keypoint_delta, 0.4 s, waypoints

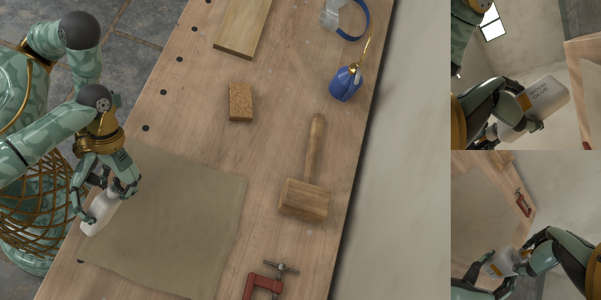R -86 820 283, -33 92 -22, 80 14 -58, 18, tips 11 18 105, 14 61 106, 6 37 64. L -113 901 265, 64 34 -69, 57 39 72, 56, tips 13 -6 104, 18 -74 105, 3 -74 105. Camera 1039, 14 90 42, 99 -16 0

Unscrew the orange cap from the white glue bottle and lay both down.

R500500500508501494492498506t503508499i498491499m500500500 L500500499492495491509507511t501466493i499522497m500513498
